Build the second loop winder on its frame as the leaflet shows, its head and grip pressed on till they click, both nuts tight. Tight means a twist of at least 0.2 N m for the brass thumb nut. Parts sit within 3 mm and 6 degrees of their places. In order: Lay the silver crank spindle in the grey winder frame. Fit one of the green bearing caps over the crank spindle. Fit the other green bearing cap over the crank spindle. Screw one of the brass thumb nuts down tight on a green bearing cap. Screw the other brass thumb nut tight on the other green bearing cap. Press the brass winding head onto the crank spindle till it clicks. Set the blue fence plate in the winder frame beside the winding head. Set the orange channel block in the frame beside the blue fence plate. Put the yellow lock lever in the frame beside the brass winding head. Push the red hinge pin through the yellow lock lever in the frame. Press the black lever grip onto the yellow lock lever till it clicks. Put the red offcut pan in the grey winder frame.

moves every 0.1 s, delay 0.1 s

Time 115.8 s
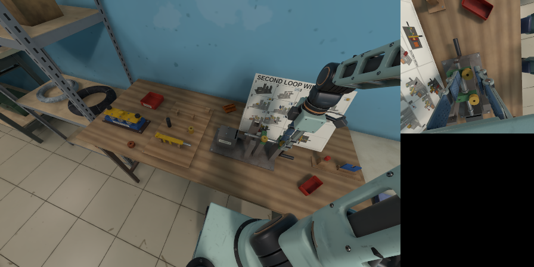C554 R585625330500600499468499405036e561505262

R495480508502496499500
R486482518504492499500
R476487528506489498514
R467493534507486496500
R460498536508483496500
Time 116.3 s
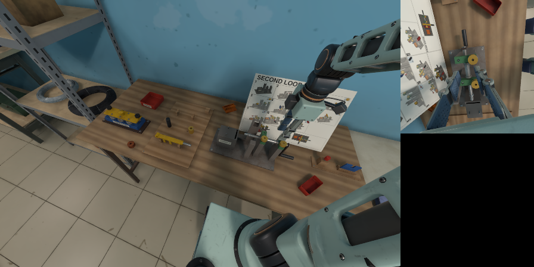C553 R578615338502600505479506402036e555503260

R455502534509481495500
R452504529510481494500
R449506523510481494500
R447508519509480493500
R446509513509480491500
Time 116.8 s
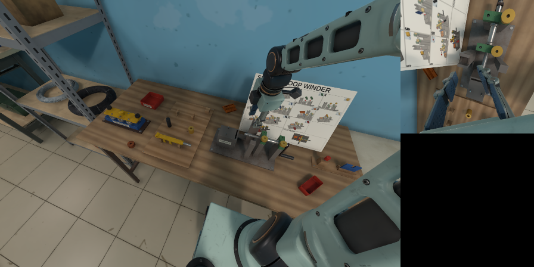C553 R554617355508597523515522404050e551503264

R444510507510479490500
R444511499510478489500
R446513492510478487500
R450515485510477485500e487501508
R456517481509478484500
